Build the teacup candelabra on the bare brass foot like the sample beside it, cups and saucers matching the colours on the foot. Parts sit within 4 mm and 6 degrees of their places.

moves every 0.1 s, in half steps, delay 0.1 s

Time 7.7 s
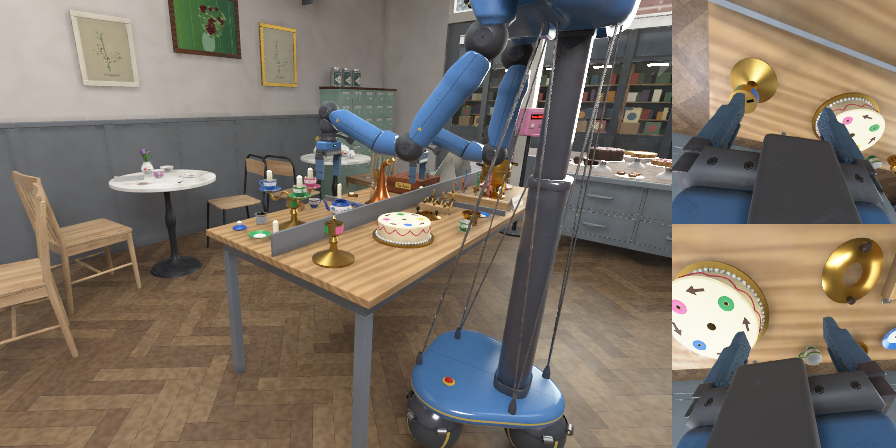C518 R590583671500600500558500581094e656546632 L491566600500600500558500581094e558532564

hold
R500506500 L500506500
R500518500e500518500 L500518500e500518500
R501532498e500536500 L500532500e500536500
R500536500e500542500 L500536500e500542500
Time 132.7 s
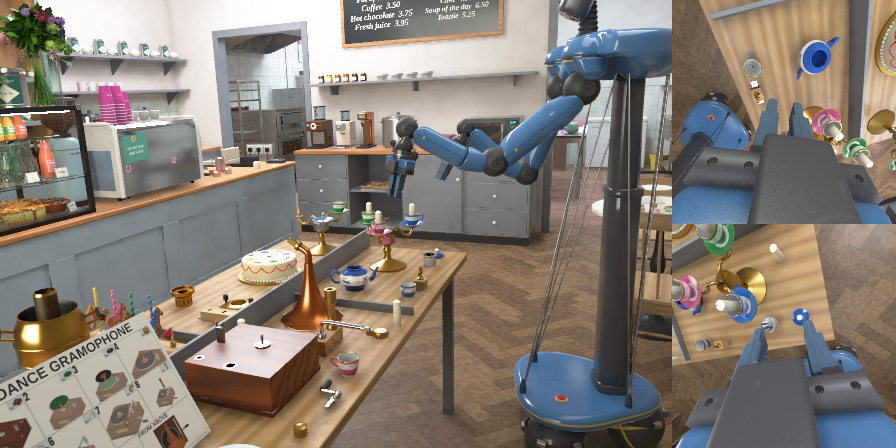C513 R607595830454589503546521586048e696592825 L547590722479598501435486575018e633564720

B501502501
B505506504
B508512507
B511518510
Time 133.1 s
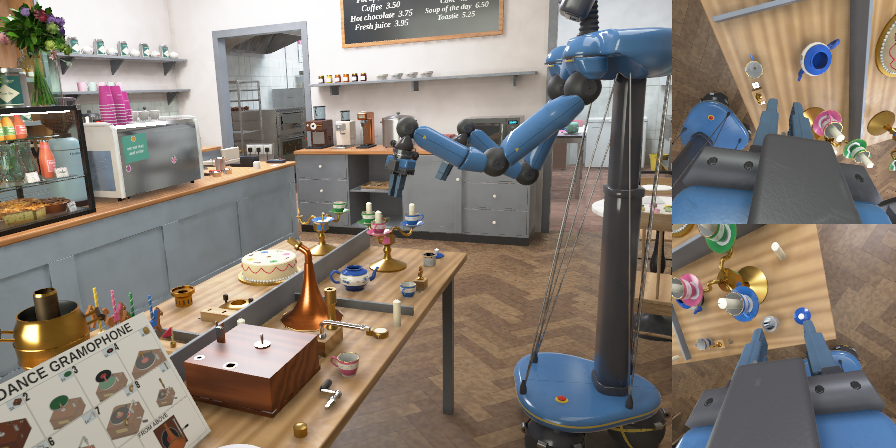C513 R605595828454589502546522586048e693592823 L547590720479598500435486574018e631564717

B514523513
B517527517
B520531519
B522535521
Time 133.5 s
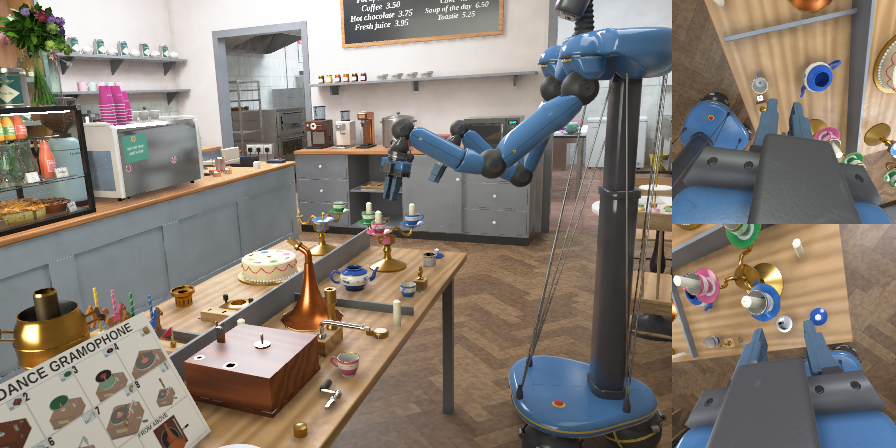C513 R594595813454589500542521588048e681592811 L540590702479598499431486571018e624565702

B525539523
B527542526
B528544527
B529547529
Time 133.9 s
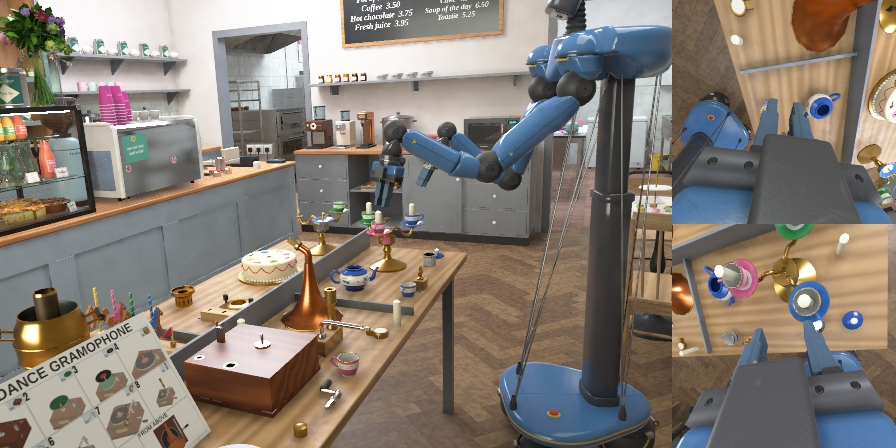C513 R576595788454589496535522591048e662592791 L530590673479598498426486566018e614564678

B530549530
B531551531
B532551531
B533551531
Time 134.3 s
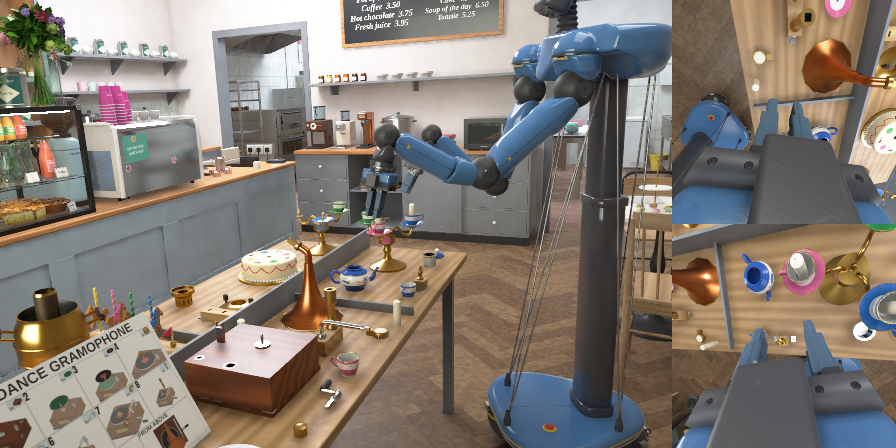C513 R556595755455589492527521594048e642592766 L522590636480598496420486559018e605564649

B532551531
B532551531
B531550530
R503498500 B530548529
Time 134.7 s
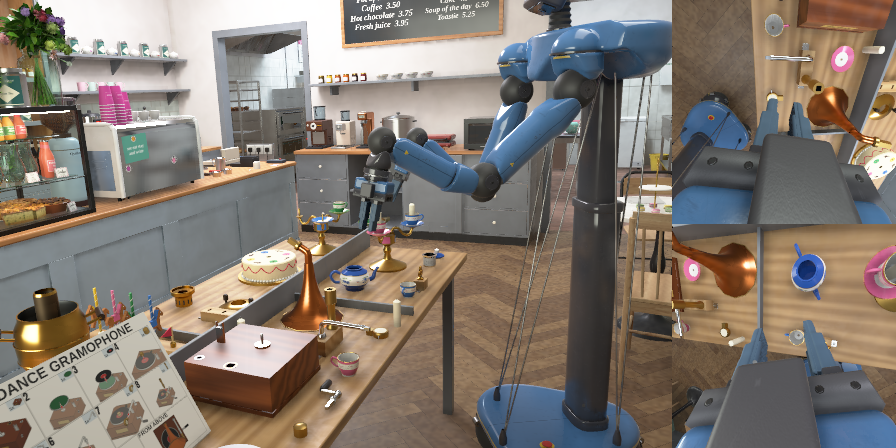C513 R539595719456589488518521596048e624592738 L516590597480598494415486551018e598564618

B528545528
B526542526
B525540524
B523536522
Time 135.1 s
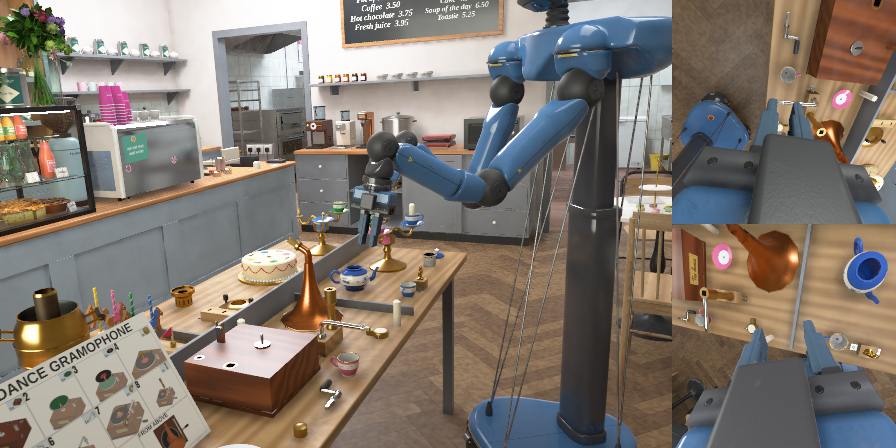C513 R528595685457589485509521597048e611592713 L515591562481598493411486544018e595564591

B521532520
B518527517
B515523514
B511518511
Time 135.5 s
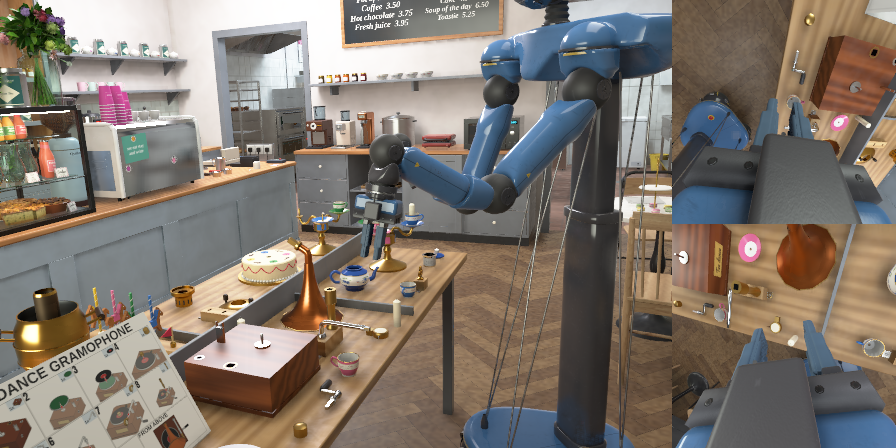C513 R521595662458589482504521598048e603592696 L515591538481598492409486539018e594564573

B508513508
B505508505
hold
B503501504
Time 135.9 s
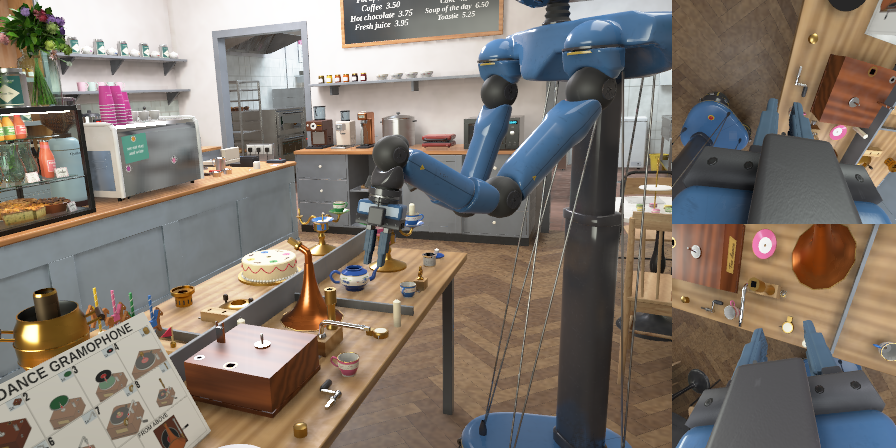C513 R520595653458589481502521598048e601592690 L517591530481598491408486537018e594564568

B506500511
B510501519
B514501526
B519502533
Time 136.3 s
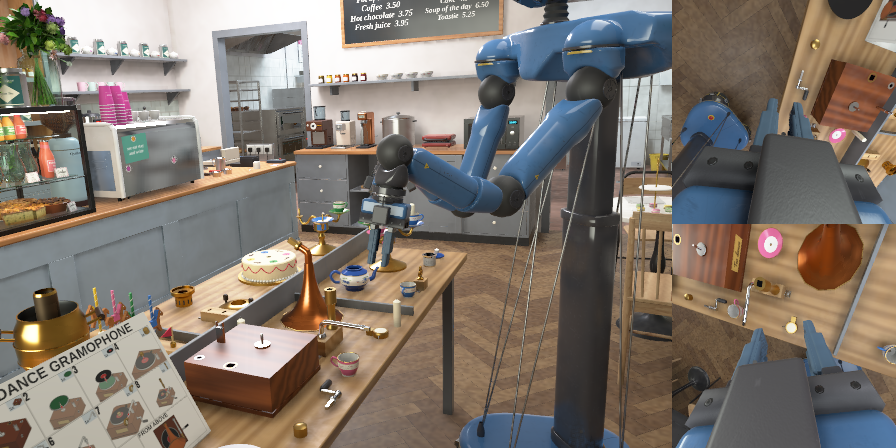C513 R517594648459589479498522598048e596592686 L519590524481598490407486533018e595564563

B522503540
B524503545
B526503549
B529503554
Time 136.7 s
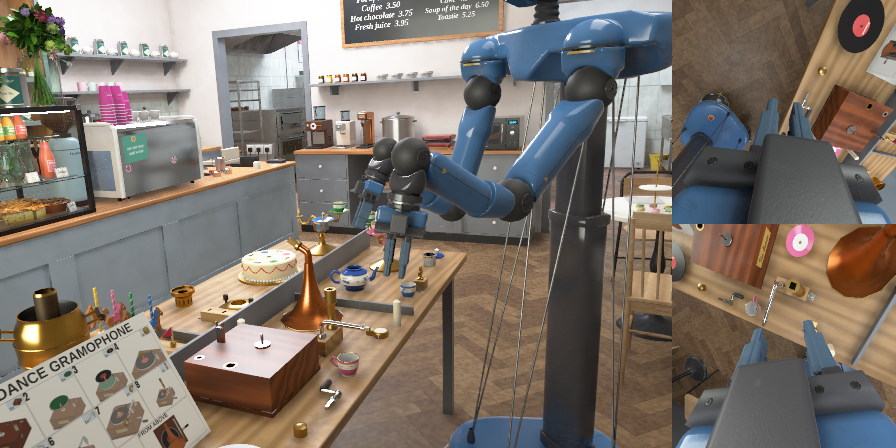C513 R510595625462589475485521597048e583592673 L527590502483598488403486521018e598565551

B531504558
B531504560
B532504560
B532504561
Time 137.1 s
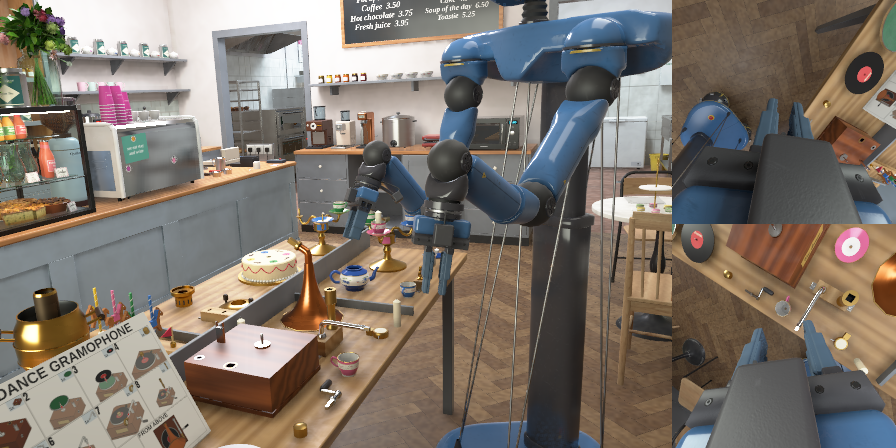C513 R505595593467589468468521592048e568592653 L544590476485598485401486503018e605564535

B532504560
B531504558
B529503555
B527503552
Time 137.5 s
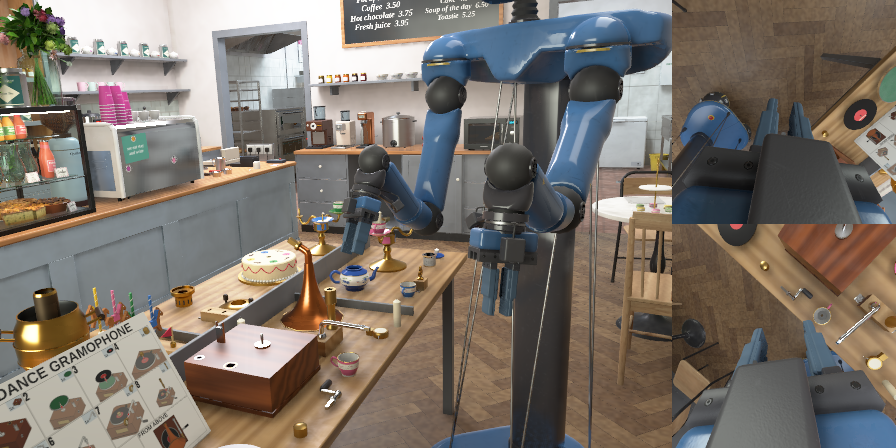C513 R506595560473589463452521585048e558592630 L566590452488598483402486485018e615564521

B525503547
B522502542
B519501535
B515501529
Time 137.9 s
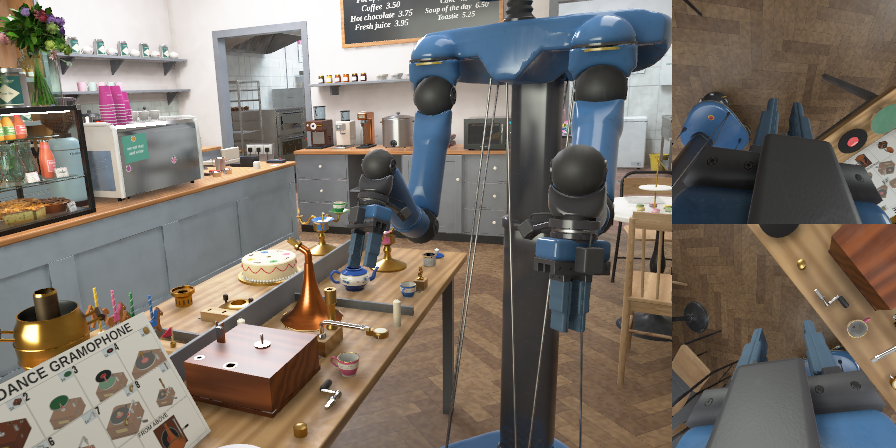C513 R511595535479589460441521578048e553592613 L585591436491598481405486472018e624564513

B512501522
B507501514
B503500506
hold
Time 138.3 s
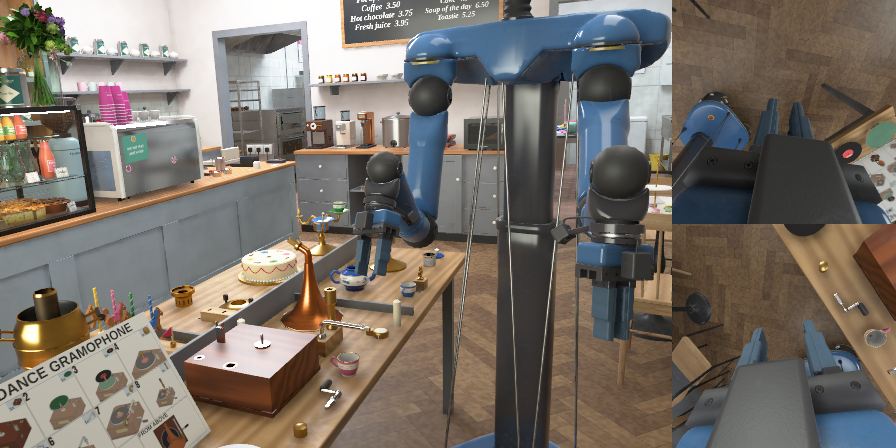C513 R514595525481589459436521574048e551592607 L594591430492598481407486466018e627564510

hold
hold
hold
hold
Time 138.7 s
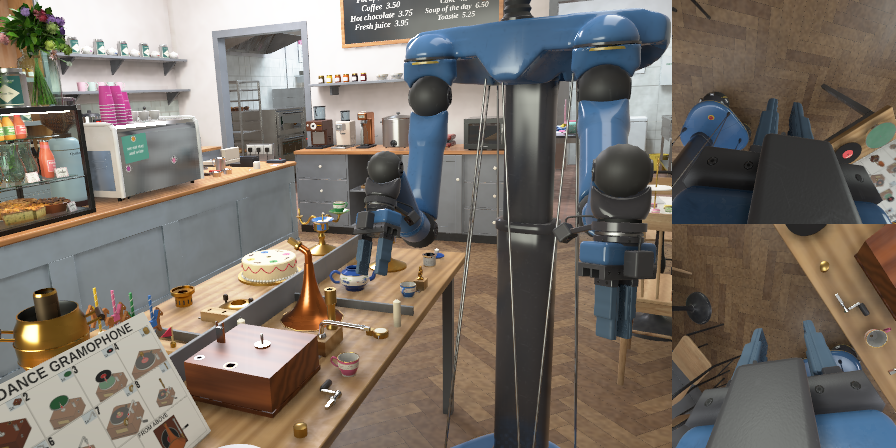C513 R514595526481589458436521574048e551592607 L594590431492598481407486466018e627564510

R484508512503506500500
R462518531506512500500
R438528552506520500500
R418536569508526499500
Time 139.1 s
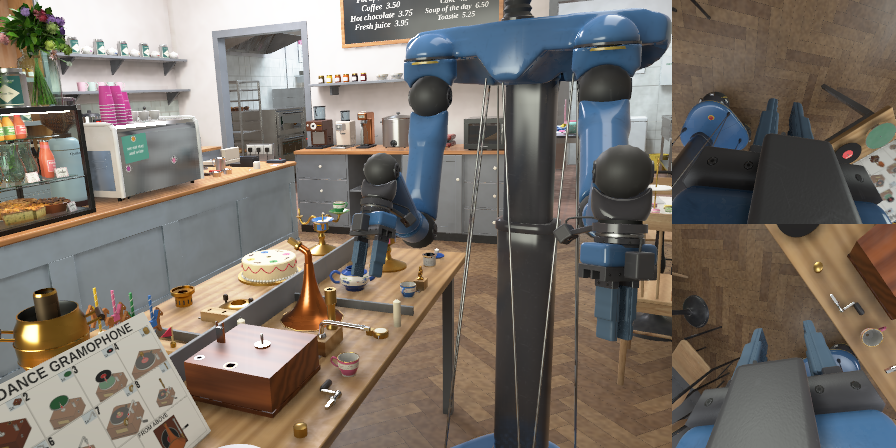C513 R509597530479590462441520578048e550593610 L594590430492598481407486466018e627564510

R406542580510530498500
R404544583511532496500
R404544583511534496500
R405542582510534498500
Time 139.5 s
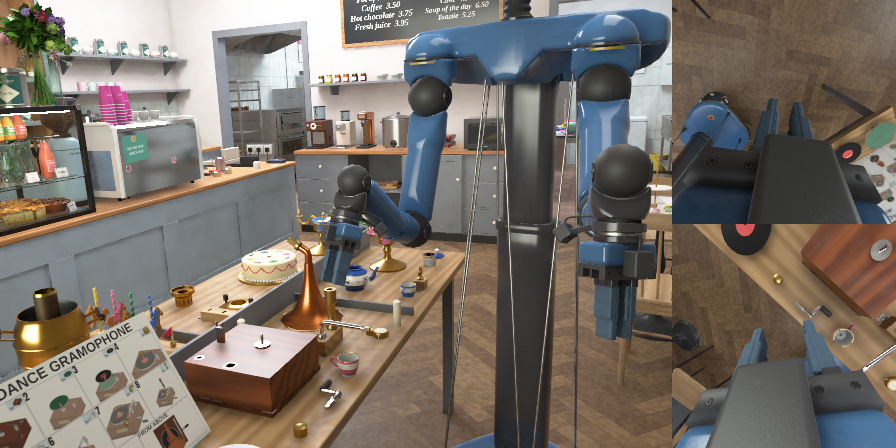C513 R488607547474593474461514591048e547594615 L594590431492598481407486466018e627564510

R408540584510534498500
R410540588510534498500
R410540591508532497500
R413540594508532497500
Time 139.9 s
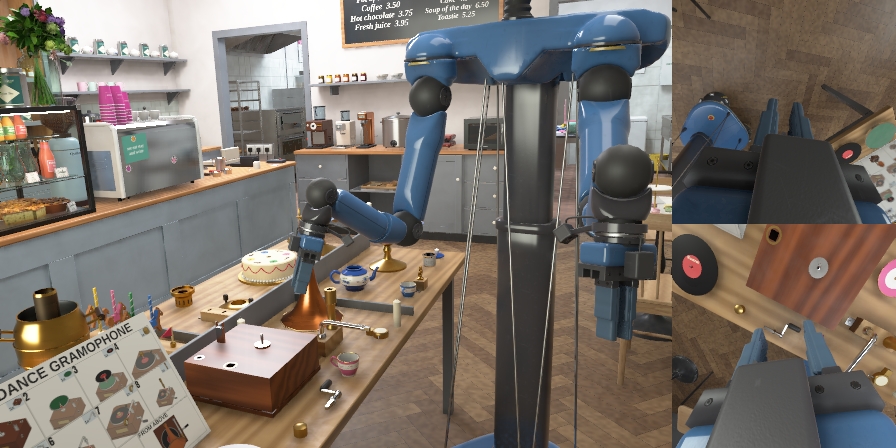C513 R468616566471595488486508599048e541593618 L594590431492598481407486466018e627564510

R416538596507532498500
R419538596507532498500
R422538599507532498500
R425536602506532500500
